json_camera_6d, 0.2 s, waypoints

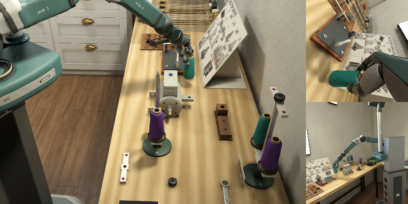R 156 -178 1435, 40 83 39, 41 -54 73, 18, tips 15 24 124, 15 70 125, 6 44 64. Base. Camera 848, 0 -80 -60
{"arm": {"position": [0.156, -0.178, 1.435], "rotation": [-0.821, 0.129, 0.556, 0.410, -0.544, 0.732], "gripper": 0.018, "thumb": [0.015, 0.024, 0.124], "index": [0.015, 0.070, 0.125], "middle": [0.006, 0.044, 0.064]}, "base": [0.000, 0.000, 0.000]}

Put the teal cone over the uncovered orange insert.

{"arm": {"position": [0.155, -0.189, 1.426], "rotation": [-0.820, 0.129, 0.557, 0.411, -0.544, 0.732], "gripper": 0.003, "thumb": [0.017, 0.040, 0.121], "index": [0.017, 0.055, 0.121], "middle": [0.006, 0.044, 0.063]}, "base": [0.000, 0.000, 0.000]}
